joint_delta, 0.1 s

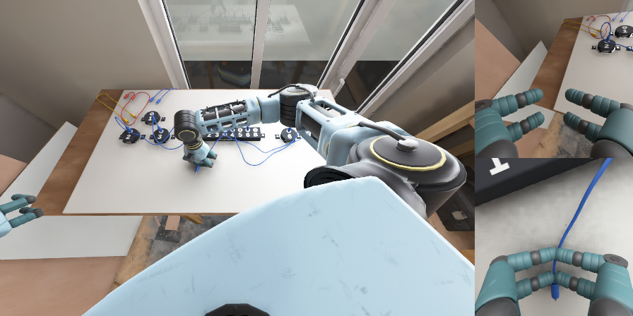R joints 65 26 -87 96 66 -84 -152, 429 -57 9, 0 0 -100, -74 -67 0, 0, tips 19 -3 108, 19 8 105, -19 8 107, -19 -7 107. L joints -27 44 33 135 46 -65 87, 460 394 182, 78 0 -62, -18 -95 -23, 26, tips 19 21 109, 19 -21 109, -19 -21 109, -19 21 109. Torso joints 694. Base. Head -30 61. Camera 107 -32 575, 41 -24 -88, -51 -86 0

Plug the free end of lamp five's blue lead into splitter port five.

R496497497494497504500500t500511491i500485488m500483485r500517485 L502501499499501499501499t500500500i500500500m500500500r500501500 B500500500 E500500
